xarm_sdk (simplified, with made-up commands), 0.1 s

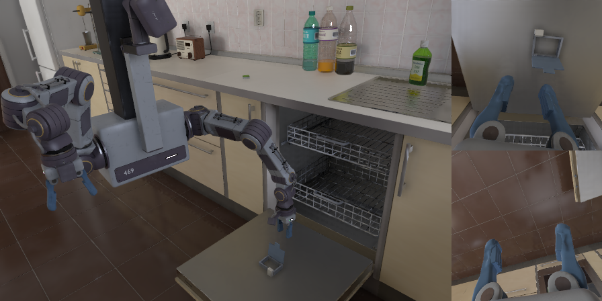R 349 -301 928, 0 0 -100, 0 100 0, 72. L 335 382 454, 1 -1 -100, -100 8 -1, 34. Base. Camera 1072 -380 1316, -74 52 -43, 60 80 -7
right.set_servo_cartesian([348.8, -301.2, 927.9, 180.0, 0.0, 180.0])
right.set_gripper_position(850)
left.set_servo_cartesian([334.7, 382.0, 454.3, -179.5, -0.3, -94.4])
left.set_gripper_position(405)
base.move(0.0, 0.0, 0.0)

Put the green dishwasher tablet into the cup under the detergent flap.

right.set_servo_cartesian([348.7, -301.4, 928.1, 180.0, 0.0, 180.0])
left.set_servo_cartesian([346.6, 413.1, 513.4, -179.7, 0.7, -102.1])
left.set_gripper_position(546)
base.move(0.0, -0.3, 0.0)
